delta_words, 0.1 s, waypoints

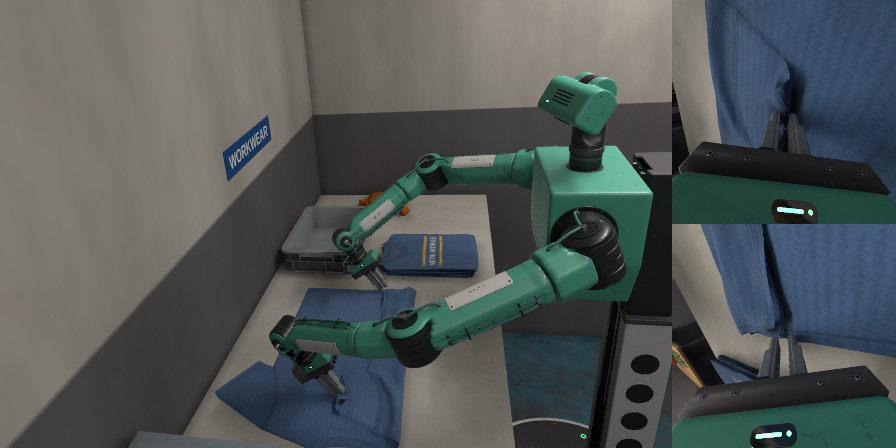R 71 985 1568, 56 82 -12, -80 57 17, 12. L -85 992 1085, 53 84 -11, -82 54 16, 12. Base. Camera 1016, -4 43 90, 100 9 0

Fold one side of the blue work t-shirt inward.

R left 1 up 2 tipleft 1 open 16 L left 1 up 2 open 15 B500501500
